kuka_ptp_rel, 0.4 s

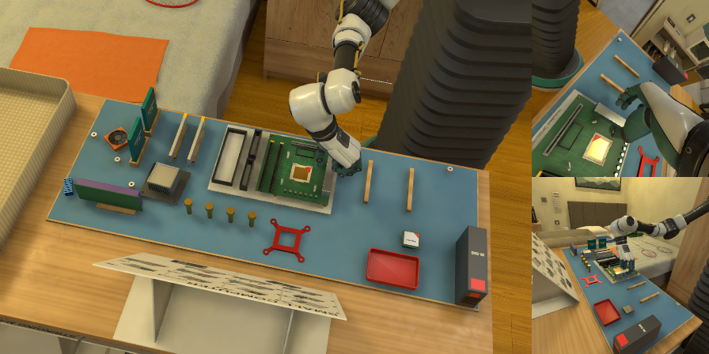R joints 26 39 73 64 -101 -84, 439 -440 79, -3 -14 -99, 17 98 -14, 41, tips 15 19 124, 23 75 126, 6 74 125, -10 40 66, -21 39 59. Torso joints 454. Base. Camera 1170 -627 1113, -55 3 -83, -2 100 5

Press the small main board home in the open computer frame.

PTP_REL {A1 -3.92, A2 4.26, A3 3.96, A4 5.09, A5 6.79, A6 11.33}
GRIP(55.8)
SET_thumb({thumb_x 0.0, thumb_y -7.5, thumb_z 0.0})
SET_index({index_x 0.1, index_y 6.5, index_z 0.1})
SET_middle({middle_x 0.0, middle_y 8.0, middle_z 0.0})
